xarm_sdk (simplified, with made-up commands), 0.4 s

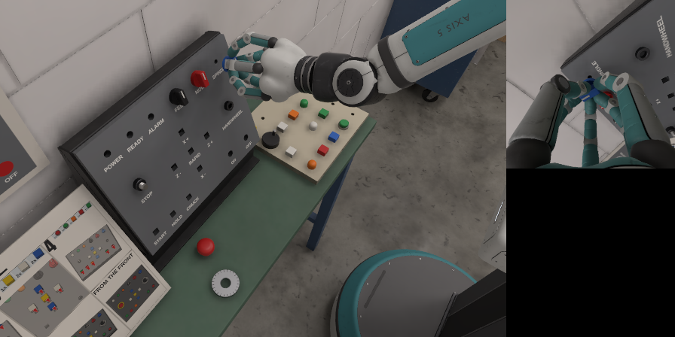R 687 196 310, 92 -1 -38, 1 100 0, 9, tips 0 -13 144, 20 -6 146, 7 10 143, -7 10 143, -20 -6 147. Base. Camera 341 665 831, 30 -47 -83, -82 -58 4
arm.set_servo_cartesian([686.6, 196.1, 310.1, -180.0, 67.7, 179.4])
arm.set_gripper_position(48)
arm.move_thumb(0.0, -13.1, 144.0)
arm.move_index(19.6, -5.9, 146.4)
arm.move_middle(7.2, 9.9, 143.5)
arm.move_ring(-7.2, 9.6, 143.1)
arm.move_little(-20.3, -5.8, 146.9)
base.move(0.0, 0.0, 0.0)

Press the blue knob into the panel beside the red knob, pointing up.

arm.set_servo_cartesian([699.8, 194.0, 304.8, -179.9, 67.6, 179.5])
arm.set_gripper_position(0)
arm.move_thumb(0.0, -3.2, 138.0)
arm.move_index(-4.4, -2.9, 132.4)
arm.move_middle(3.2, 0.9, 138.4)
arm.move_ring(-4.1, -0.4, 137.1)
arm.move_little(5.7, -1.8, 131.9)
base.move(0.0, 0.2, 0.0)
